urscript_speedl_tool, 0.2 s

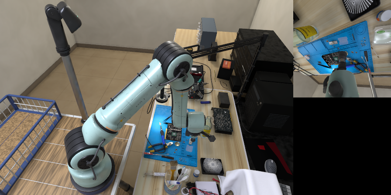R 245 849 622, 12 98 17, -34 20 -92, 40. Camera 971, 0 66 75, 100 1 0

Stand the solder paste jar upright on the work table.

speedl(in_tool([0.118, 0.188, -0.016, -0.17, 0.12, 0.55]), a=5)
rq_move(0)
